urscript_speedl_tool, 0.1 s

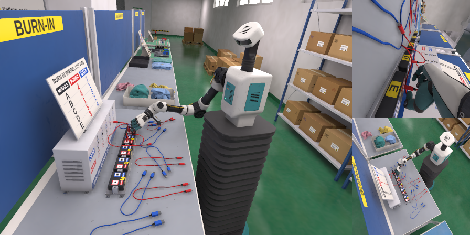R -249 712 1214, -84 53 -13, 7 -13 -99, 17, tips 16 24 107, 17 69 108, 7 43 68, -10 41 59, -22 40 54. Base. Camera 1619, 3 44 90, 100 -8 0

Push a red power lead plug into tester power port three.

speedl(in_tool([0.039, -0.009, -0.140, 0.00, 0.00, 0.00]), a=5)
rq_move(221)
set_thumb([0.000, 0.000, 0.000])
set_index([0.000, 0.000, 0.000])
set_middle([0.000, 0.000, 0.000])
set_ring([0.000, 0.000, 0.000])
set_little([0.000, 0.000, 0.000])
set_base([0.000, 0.000, 0.00])
